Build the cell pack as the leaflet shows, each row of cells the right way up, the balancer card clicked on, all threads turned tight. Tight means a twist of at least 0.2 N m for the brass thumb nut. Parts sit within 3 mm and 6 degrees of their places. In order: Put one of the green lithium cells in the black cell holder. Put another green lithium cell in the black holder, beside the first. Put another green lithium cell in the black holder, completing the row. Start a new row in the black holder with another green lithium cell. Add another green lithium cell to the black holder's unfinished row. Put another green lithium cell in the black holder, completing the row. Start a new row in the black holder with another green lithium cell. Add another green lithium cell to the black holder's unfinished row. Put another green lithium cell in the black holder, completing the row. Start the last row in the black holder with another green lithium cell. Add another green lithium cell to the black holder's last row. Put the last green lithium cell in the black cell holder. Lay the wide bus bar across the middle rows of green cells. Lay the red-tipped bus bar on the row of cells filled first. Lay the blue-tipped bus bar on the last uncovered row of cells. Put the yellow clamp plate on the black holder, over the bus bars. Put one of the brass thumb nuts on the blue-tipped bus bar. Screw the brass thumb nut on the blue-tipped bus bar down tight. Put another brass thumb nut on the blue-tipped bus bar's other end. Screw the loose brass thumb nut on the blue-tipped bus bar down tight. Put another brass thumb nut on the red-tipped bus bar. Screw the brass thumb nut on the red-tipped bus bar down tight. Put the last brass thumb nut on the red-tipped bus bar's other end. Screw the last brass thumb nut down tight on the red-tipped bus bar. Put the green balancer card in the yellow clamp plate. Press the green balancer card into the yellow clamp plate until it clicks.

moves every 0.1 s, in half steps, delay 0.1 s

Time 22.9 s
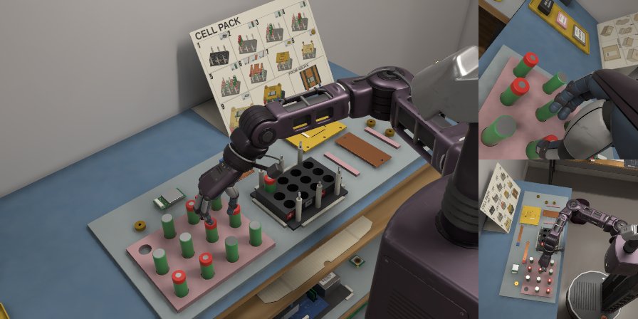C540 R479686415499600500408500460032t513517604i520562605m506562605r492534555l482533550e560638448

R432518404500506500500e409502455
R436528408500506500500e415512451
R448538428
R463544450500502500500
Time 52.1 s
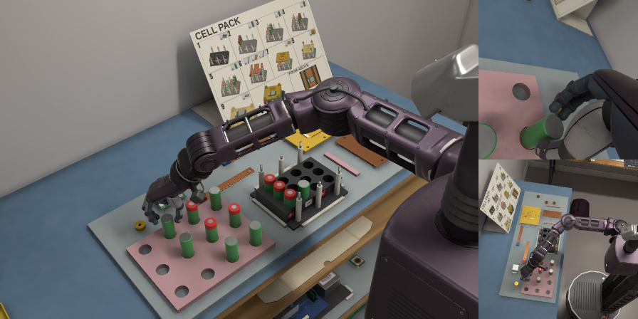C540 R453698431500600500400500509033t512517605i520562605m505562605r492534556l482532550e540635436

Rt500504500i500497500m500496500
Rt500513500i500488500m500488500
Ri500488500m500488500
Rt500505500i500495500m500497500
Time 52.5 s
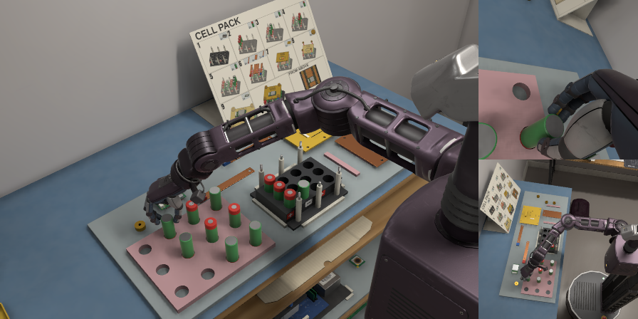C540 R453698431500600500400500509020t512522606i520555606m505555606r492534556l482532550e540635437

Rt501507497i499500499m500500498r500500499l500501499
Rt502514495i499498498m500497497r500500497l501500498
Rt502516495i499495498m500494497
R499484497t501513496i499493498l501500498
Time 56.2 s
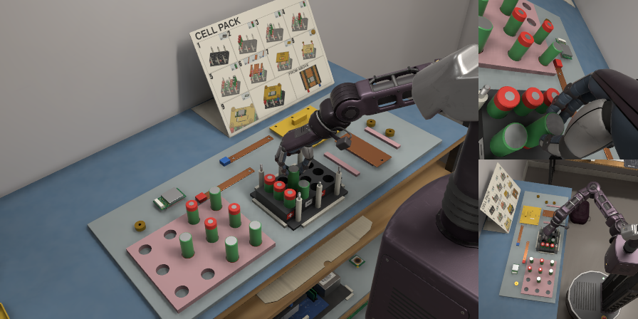C540 R523692458497600500401497510019t513524604i520556605m505555605r491535547l482535543e612630450

R499510497
R499510497
R499512497
R499512497
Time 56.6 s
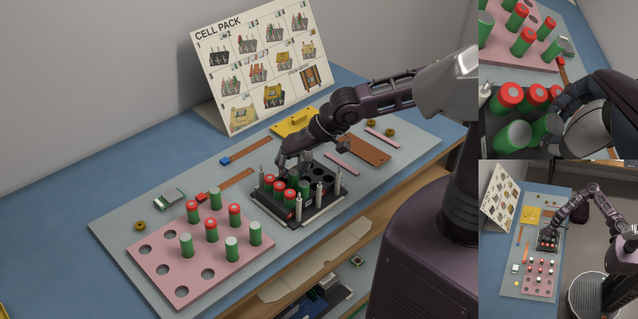C540 R523694458497600500401497510019t513524604i520556605m505555605r491535547l482535543e611631450

R499512497
R499510497
R499510497
hold
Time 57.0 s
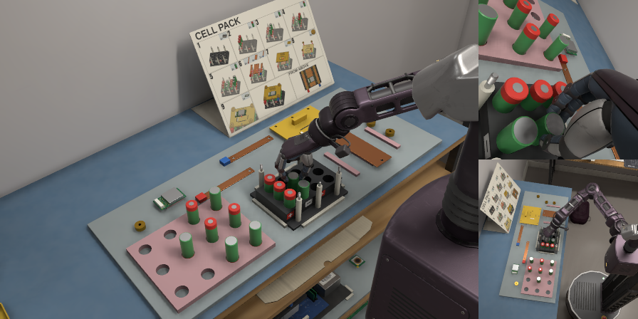C540 R523697457497600500401497510019t513524604i520556605m505555605r491535547l482535543e611632450

hold
Rt501514496r500501500
Rt500507499i499496499m500497499
Rt500499500i500501500m500501500r500499500
Rt500498500i500503500m500502500r500499500
Rt500496500i500504500m500504500
Rt500494500i500506500m500507500r500500501l500499502
Ri500504500r500500503
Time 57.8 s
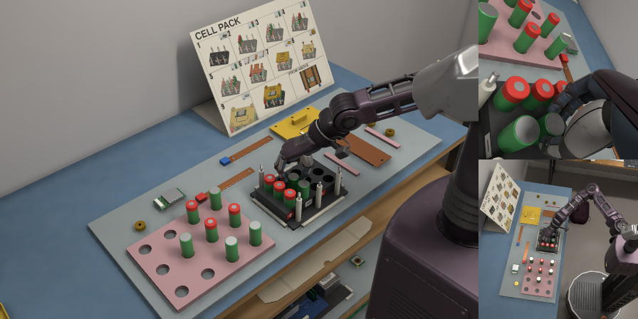C540 R523697457497600500401497510025t512521605i520559605m505558605r491535547l482535543e611633450

Ri500502500m500503500r500499503l501498505
Rt500499500r500499506l500500503
R499488497r500499504l500500503
R499470497r500500504l500500501
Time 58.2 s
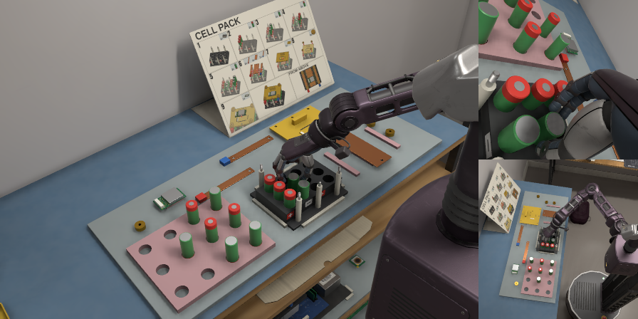C540 R523697457497600500401497510033t512517605i520563605m505562605r491534552l482534547e611632450

R485452490l500500501e496474500
R464440474l500500501
R436446454r500500501
R414462440499498497500
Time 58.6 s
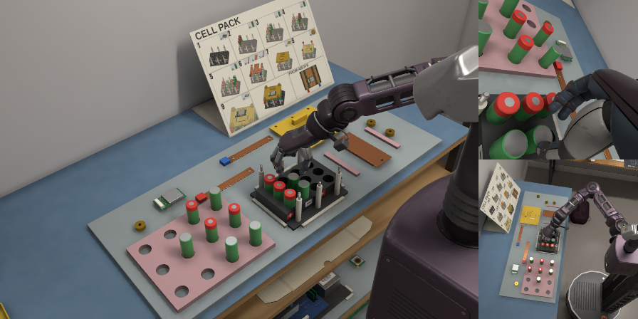C540 R519688455496600500401496510033t512517605i520563605m505562605r491534555l481534549e606627451

R400484432
R397496430
R398504428500500500500e385494501
R399504427501500498500e383494493
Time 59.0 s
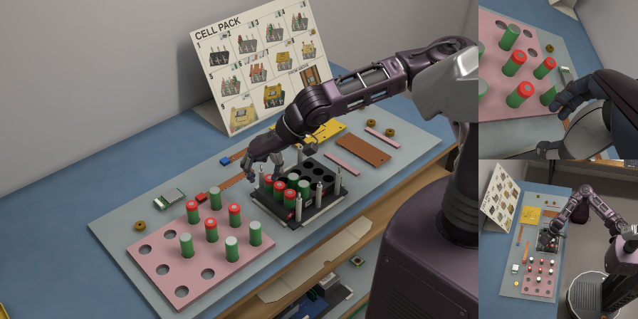C540 R500685442498600500400498509033t512517605i520563605m505562605r491534555l481534549e586625453

R399506427e385496485
R398510428
R401514430500500500500
R403520431
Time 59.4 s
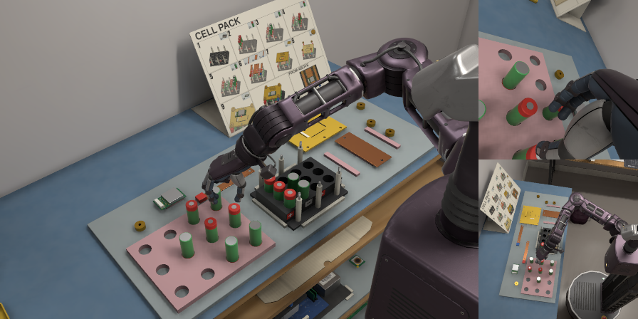C540 R481686429499600500400499509033t512517605i520563605m505562605r491534555l481534549e563626449

R415532438500500500500
R433544452500500500500e426530464
R459550471e453528474
R483546486
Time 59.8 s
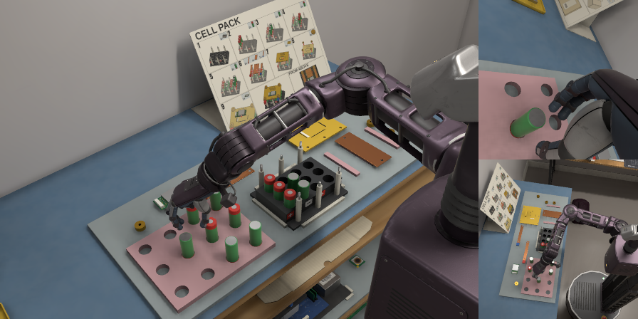C540 R465693418501600499400501509033t512517605i520563605m505562605r491534555l481534549e547631441

R497530496
R501512498
hold
hold
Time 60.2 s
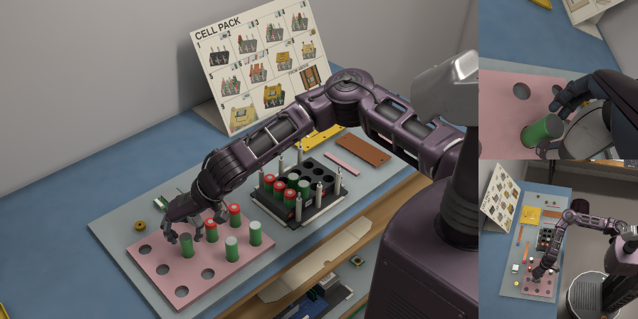C540 R464699417500600500400500509033t512517605i520563605m505562605r491534555l481534549e546634441

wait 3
R503500499
hold
R501500498
hold
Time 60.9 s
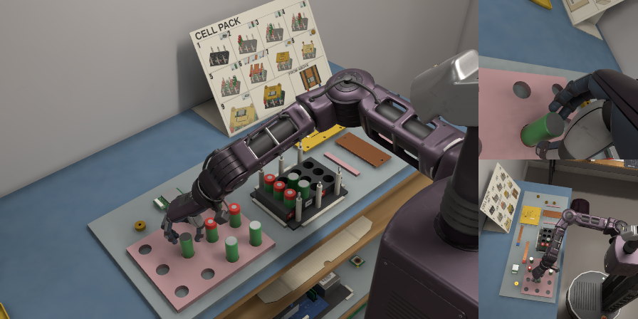C540 R464699417500600500400500509033t512517605i520563605m505562605r491534555l481534549e547634441

hold
Rt500508500i500492500m500493500l501499501
Rt500512500i500487500m500488500
Rt500512500i500487500m500488500
Rt501503499i499498499m500499499
Rt502510497i498497498m500499498r500500498l500500498
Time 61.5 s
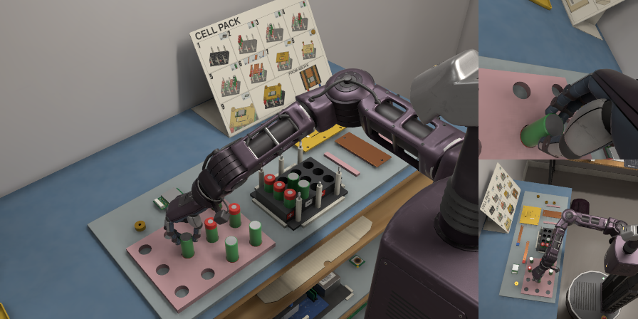C540 R464699417500600500400500509020t512522606i521555607m505554606r492534555l482533550e547634441

Rt502516494i498495497m500497497
R499494497r500500497l501500498
R499478497t501515495i499490497m500492497l501500498
R501456498t501514496i498489497r500500498
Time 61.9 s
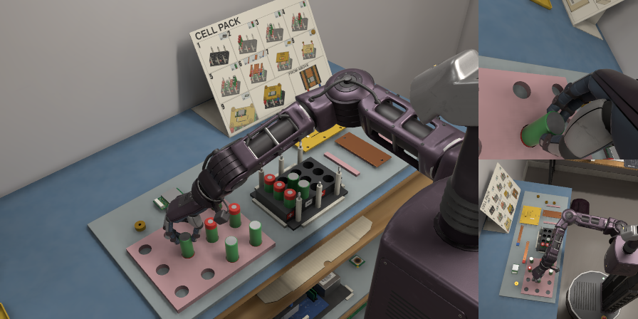C540 R464698417500600500400500509019t513525604i521557605m505556605r492534553l483533547e547633441

R506430501r500500498l500500498
R515412510r500500498l500500498
R535406528
R555416546i499491498m500494498r500500498l500500498e568448526
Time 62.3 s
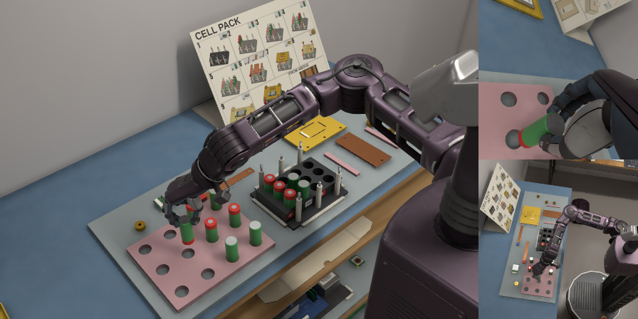C540 R467682420500600500400500509019t513524604i520556605m505555605r492533551l482533545e552625443

R574436561e584460530
R584454571e597472530
R590472577r500501498l500501499
R591482579
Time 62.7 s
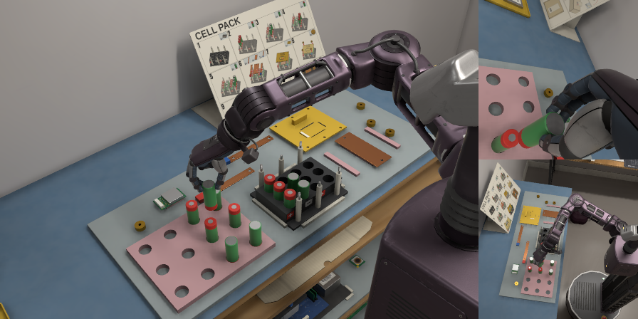C540 R482673433499600500400499509019t512524604i521556606m505555605r492534549l482533544e570619449

R590488577
R592490578
R593494576e600510504
R590502577
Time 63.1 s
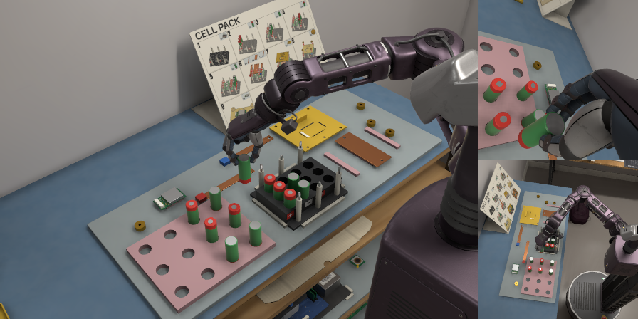C540 R500671449499600500400499509019t512524604i521556606m505555605r492534548l482534543e590621452

R587518575
R579538568
R559562550
R539574533
